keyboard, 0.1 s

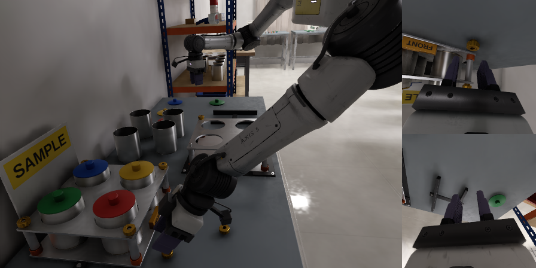R -36 292 1222, 0 100 0, -47 0 88, 32. L -101 414 394, -61 79 -6, 11 1 -99, 39. Base. Camera 471, -2 42 91, 100 5 0

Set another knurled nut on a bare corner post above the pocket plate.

L> f8 s1
